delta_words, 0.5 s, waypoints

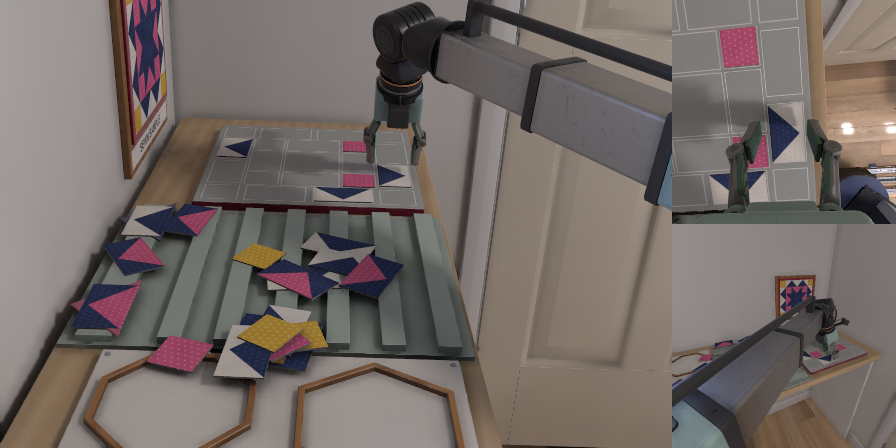R 108 461 1210, 1 94 35, 100 1 -5, 58. Base. Camera 510, 2 44 90, 100 -4 0

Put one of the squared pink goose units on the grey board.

R left 29 up 22 near 191 tipaway 1 cw 13 tipleft 1 B500500500
